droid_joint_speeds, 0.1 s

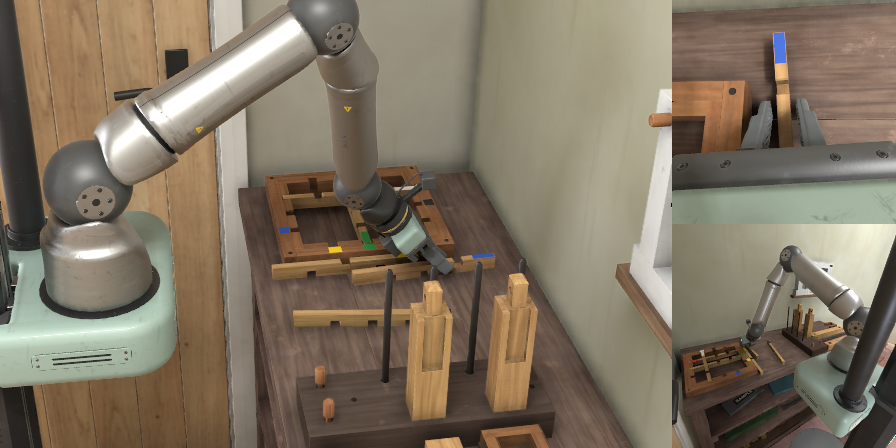R joints -13 56 18 112 40 -38 150, 591 225 24, 67 6 -74, 8 -100 0, 25. Torso joints 584. Base. Camera 157 -1336 1041, 14 85 -51, 99 -15 1

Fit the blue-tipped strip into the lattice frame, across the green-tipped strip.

[-0.01, 0.02, 0.00, -0.01, 0.00, -0.01, 0.00, 0.77, 0.000, 0.000, 0.000, 0.00]
